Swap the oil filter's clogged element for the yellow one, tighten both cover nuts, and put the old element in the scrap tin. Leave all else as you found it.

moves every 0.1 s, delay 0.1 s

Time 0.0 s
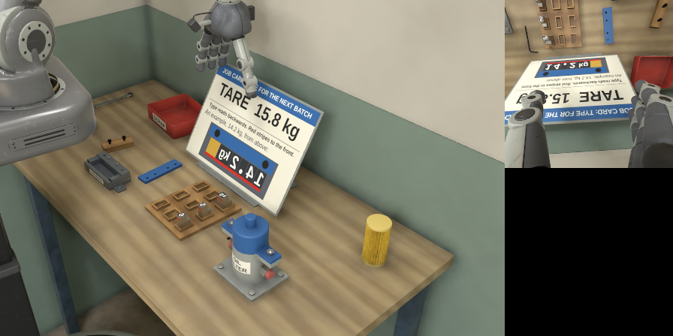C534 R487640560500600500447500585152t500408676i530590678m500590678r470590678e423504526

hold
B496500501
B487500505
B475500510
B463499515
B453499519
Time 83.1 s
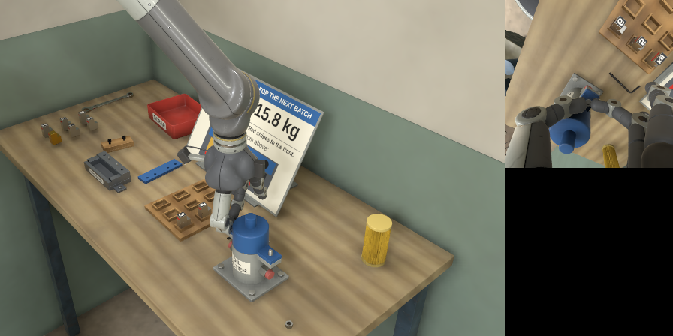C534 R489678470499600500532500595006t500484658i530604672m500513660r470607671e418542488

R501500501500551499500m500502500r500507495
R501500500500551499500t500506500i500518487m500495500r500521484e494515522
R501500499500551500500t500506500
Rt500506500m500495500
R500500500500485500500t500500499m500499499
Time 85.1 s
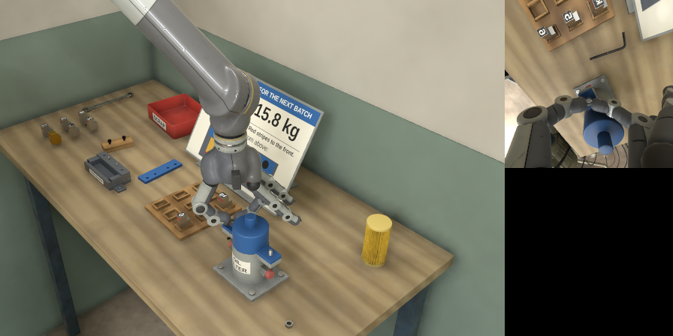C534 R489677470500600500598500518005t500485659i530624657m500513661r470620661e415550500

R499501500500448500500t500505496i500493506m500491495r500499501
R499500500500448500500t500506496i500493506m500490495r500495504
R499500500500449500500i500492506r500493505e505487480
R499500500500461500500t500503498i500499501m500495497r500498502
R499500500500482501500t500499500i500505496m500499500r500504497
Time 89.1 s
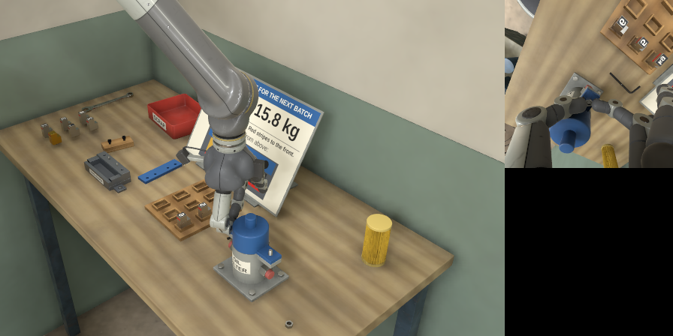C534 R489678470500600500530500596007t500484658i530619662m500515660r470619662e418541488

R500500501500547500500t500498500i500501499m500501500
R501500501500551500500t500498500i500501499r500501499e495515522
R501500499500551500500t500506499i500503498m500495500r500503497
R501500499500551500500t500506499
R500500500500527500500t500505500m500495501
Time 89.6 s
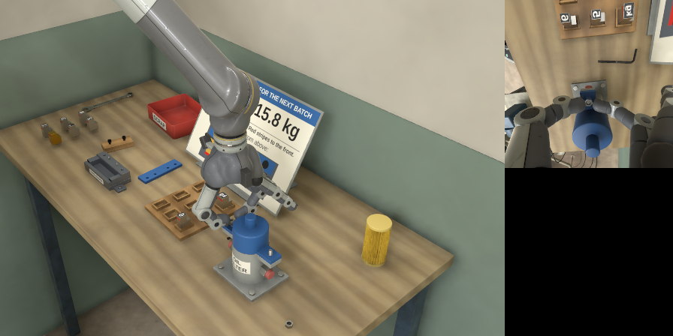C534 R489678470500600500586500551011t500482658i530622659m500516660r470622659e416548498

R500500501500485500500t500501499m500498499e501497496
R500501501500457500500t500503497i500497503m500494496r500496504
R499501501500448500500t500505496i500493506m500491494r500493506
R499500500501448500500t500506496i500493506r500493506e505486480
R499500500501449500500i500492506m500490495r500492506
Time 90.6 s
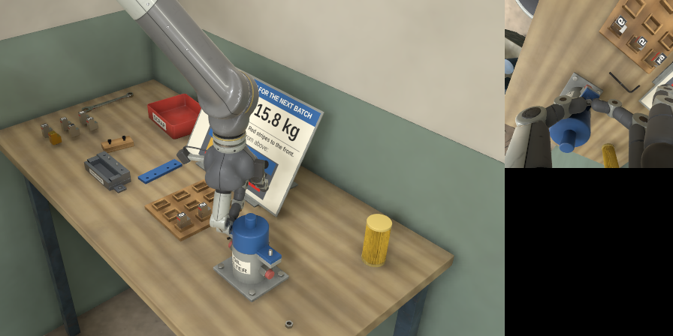C534 R489678470500600500536500593007t500484659i530618663m500514660r470620661e418542489

R502500500500551500500r500502499e495515522
R501500499500551500500t500506499i500509493m500495500r500504497
R501500500500551500500
R500500500500527500500m500495500e497510512
R500500500500484500500t500501499m500498499
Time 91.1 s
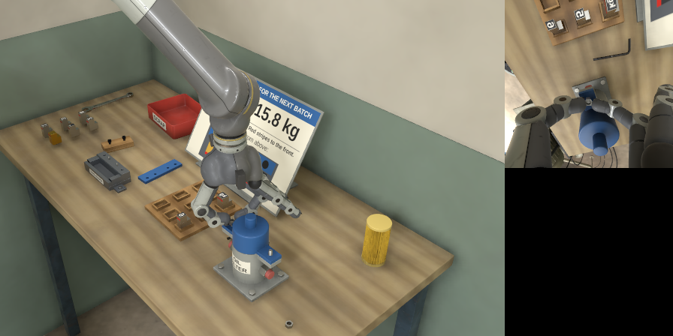C534 R489678470500600500597500523007t500484659i530621661m500514661r470623658e416550500

R500501501500457500500t500503497i500500499m500494496r500497502
R499501500500449500500t500505496i500495504m500491495r500493506
R499500500500448500500t500506496i500492507m500490495r500492506e505487480
R499500500500449500500i500493505r500492506
R499500500500461500500i500494504r500492506
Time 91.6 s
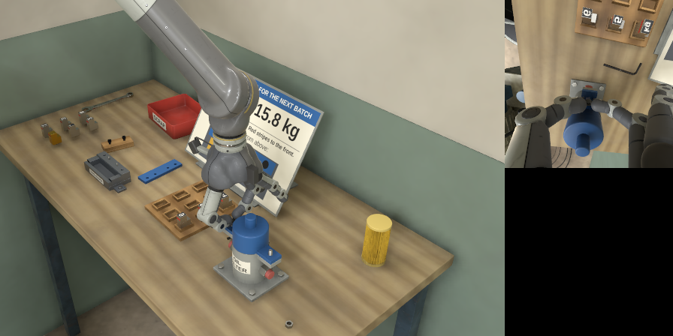C534 R489678470500600500561500579007t500484658i530616665m500514660r470618662e417544493

R499500500500482501500i500495504r500492505
Ri500492505r500492505
R499500500500501500500r500492505
Ri500496502r500492505
Ri500496502r500492504
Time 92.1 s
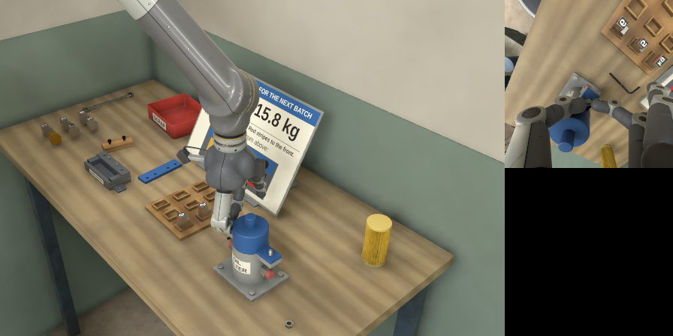C534 R489677470500600500529500596007t500484658i530605672m500514660r470606670e418542488

Rt500503498i500499500m500495497r500498501
R499500500500500500500t500501500i500502499m500499500r500505497
R499500500500511500500t500498500m500502500
R500500500500533500500t500497500m500503500e497509515
R501500500500547500500m500503500
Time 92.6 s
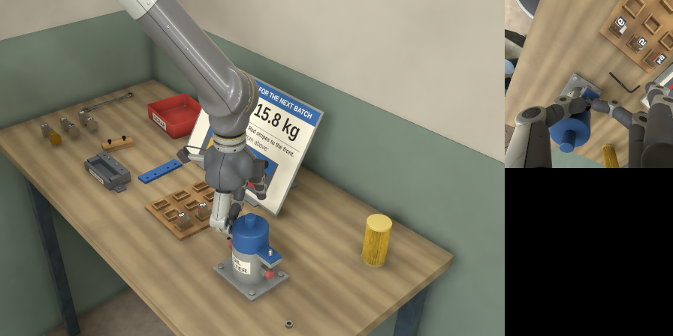C534 R489677470500600500536500593007t500484658i530605672m500514660r470605671e418542489

R501500501500550500500t500498500
R501500500500551500500t500506500i500519485m500495500r500519487e495517522
R501499500500551500500
R501500501500527500500i500515488m500495500
R500500500500485499500t500501498m500498498
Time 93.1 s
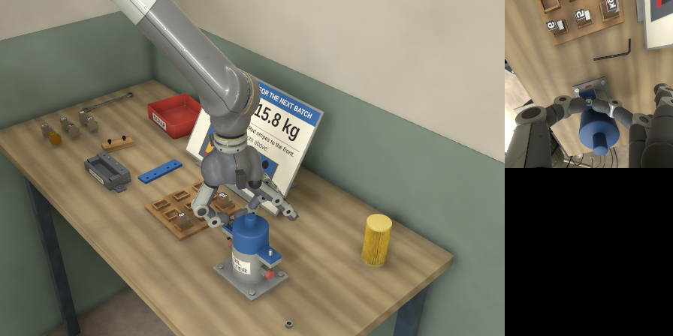C534 R489677470499600500597501524007t500484659i530619662m500514661r470620661e415550501

R500501500500457500500t500503496i500499502m500494496r500499500
R499501500500449500500t500505496i500494505m500491495r500494505e505486481
R499500500500448500500t500506496i500493506m500490495r500493506
R499500499500449500500i500492506r500492506
R499500499500461500500t500503498i500499501m500495498r500498501
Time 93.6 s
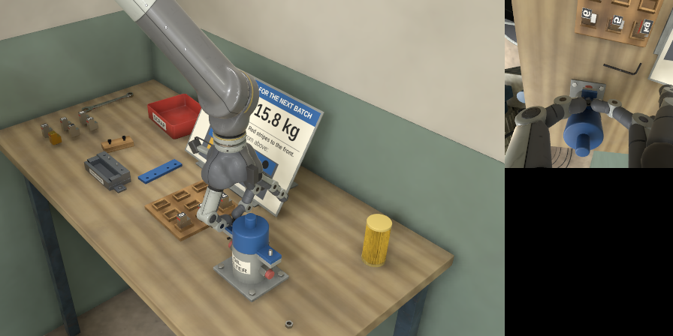C534 R489677470500600500561500579007t500484658i530619661m500514660r470619661e417544493

R499500500500482500500t500499500i500504497m500499500r500504496
R500500500500508500500t500498500m500502500e500503505
R500500500500533500500t500497500m500503500
R501500500500547500500r500502499e496514520
R501500501500551500500i500502498r500502498
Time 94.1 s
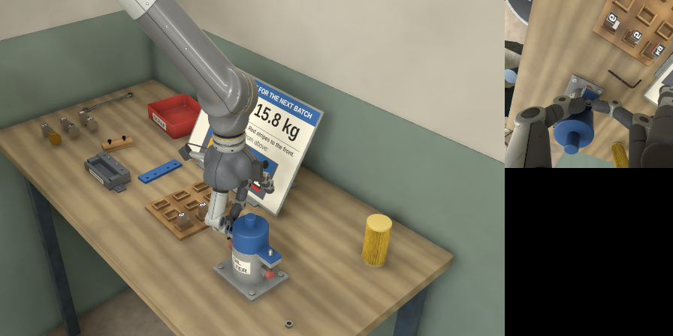C534 R489677470500600500551500586009t500482658i530621660m500515660r470620660e418543491

R501500500500551500500t500506500i500504497m500495500r500503497
R501499500500551500500e495516520
R500500500500529500500m500495500
R500500501500489500500t500501498m500498498r500501500
R500501500501464500500t500503497i500497503m500494496r500499501
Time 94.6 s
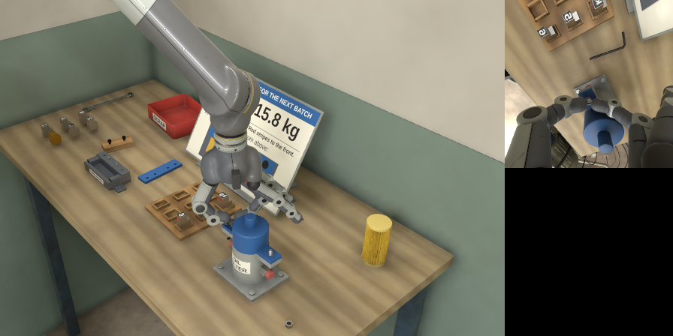C534 R489677470500600500598500517006t500484659i530625657m500514661r470624657e415551501

R499501500501456500500t500505495i500493506m500491494r500494505e504487484
R499500500500456500500t500506496i500493506m500490495r500493506
R499500500500457500500i500492506r500492506
R499500500500467500500t500503499i500499501m500495498r500498501
R499500500500484500500t500500501i500504496m500501500r500504496
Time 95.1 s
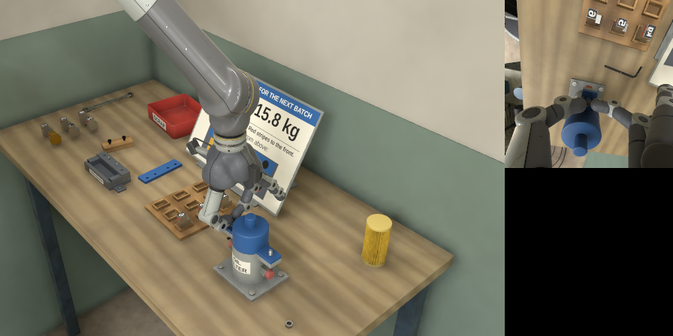C534 R489677470500600500557500582006t500484658i530617663m500513660r470618662e417544492

R500500500500506500500t500498500m500502500
R500500500500528500500t500496500m500504500r500504497e497509513
R501500500500541500500
R501500500500544500500r500502499
R501500500500544500500i500509492r500502499
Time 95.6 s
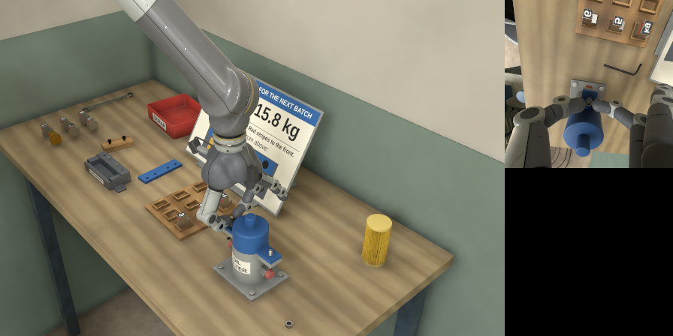C534 R489677470500600500574500567012t500481658i530616664m500516660r470622659e417546495

R500502500500543500500i500508493e496517519
R501502500500533500500
R501502500500515500500i500503497
Ri500503497
Rr500501499
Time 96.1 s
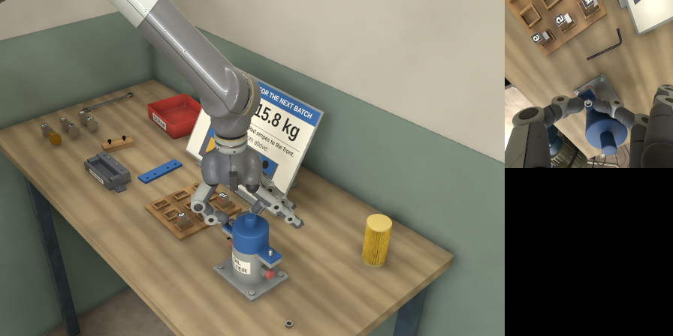C534 R489678470500600500600500509013t500480658i530620661m500517660r470624657e415553502

R499499501i500507494
Rt500505500i500507494m500495500
R500500500
Rt500505500m500495500
Rt500500499m500499499
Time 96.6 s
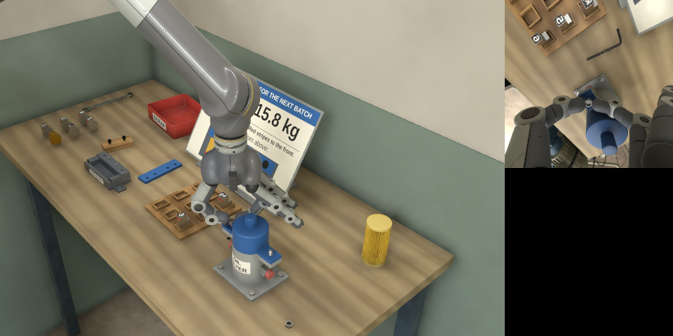C534 R489678470500600500600500508008t500483658i530624658m500514660r470625657e415552502

Rt500502498i500498501m500495497r500496503
Ri500496504r500493506
R500500500500494500500t500503498i500495505r500493506
R500499500500483500500i500492506r500493505
R499499500500471500500i500496504r500493505
R499499500500462500500m500495498r500494504
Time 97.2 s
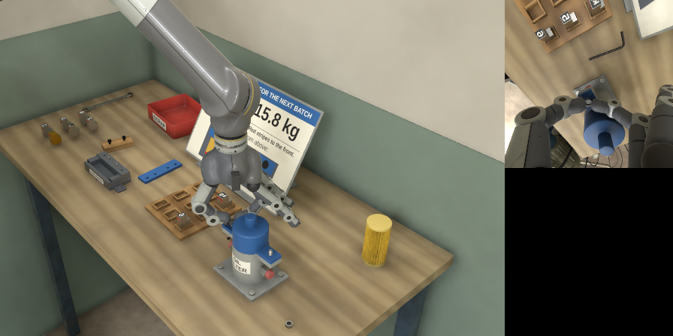C534 R489678470500600500599500516006t500484658i530621661m500513660r470618662e416551501

R499497500500460500500t500503498i500502499r500494504e503487486
R499496500500463500500t500504498i500500499m500494497r500494504
R499494500500473500500i500498501m500493496r500494504
R500492500500488500500t500505498i500495504m500492496r500493504
R500493499t500505498i500492505m500492497r500492504
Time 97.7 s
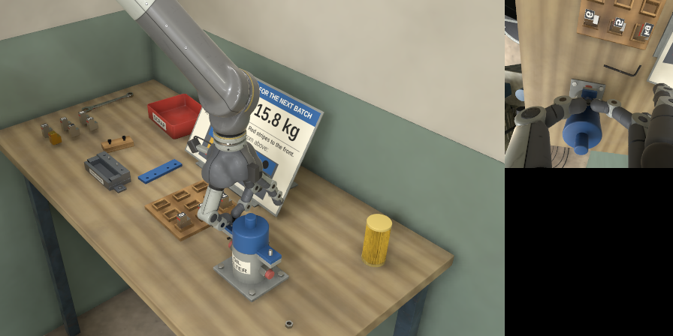C534 R489676470500600500563500577003t500485657i530614666m500511659r470608669e417544493

Rt500504498i500492505m500495498r500492504
Rt500501502i500513489m500500503r500522485
Rt500503502m500500503
Rt500504501i500519485
Rt500502499i500510492m500497499r500505496
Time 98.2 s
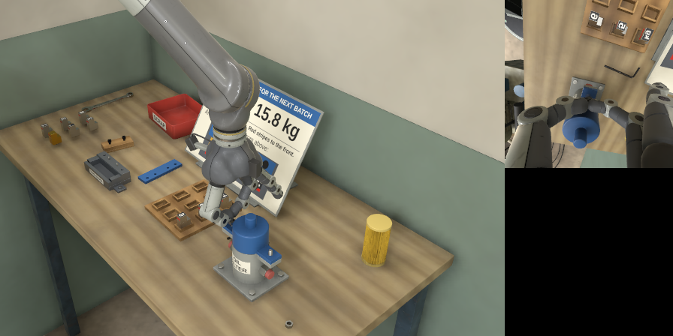C534 R489675470500600500562500579000t500487658i530610669m500508659r470614666e416543493

Rt500503498i500502498m500494497r500497502
Rt500502498i500499500m500496498r500495504
Rt500500499i500499501m500499499r500497502
R500501500500501500500t500496499i500503498m500504499r500502499
R500502501500511500500t500493500i500504496m500508500r500505496
